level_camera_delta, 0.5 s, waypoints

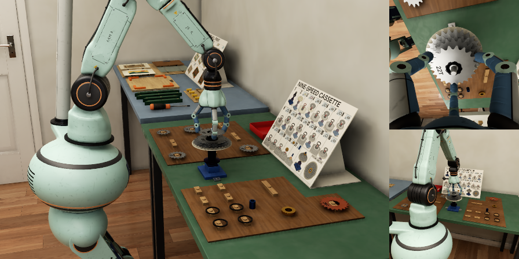R 55 563 1574, -1 100 -5, 91 -1 -41, 88, tips 0 -53 147, 44 26 146, -45 25 147. Base. Camera 718, 0 33 94, 100 1 0

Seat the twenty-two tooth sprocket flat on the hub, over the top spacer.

R501501500507500500485t500502500i496497500m504498500 B500500500
